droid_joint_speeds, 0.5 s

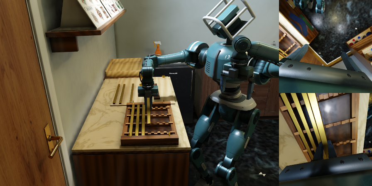R joints 85 31 -80 81 84 -96 -1, 535 -157 113, 0 0 -100, -77 64 0, 15. L joints 122 57 -94 102 -68 108 -132, 411 281 300, -1 0 -100, 0 100 0, 110. Torso joints 377. Base. Camera 1290 758 708, -56 -73 -39, -78 62 -4

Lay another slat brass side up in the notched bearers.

[-0.05, -0.03, -0.02, -0.03, -0.04, 0.05, 0.00, 1.00, 0.00, 0.00, 0.00, 0.00, 0.00, 0.00, 0.00, 0.00, 0.000, 0.000, 0.000, 0.000]
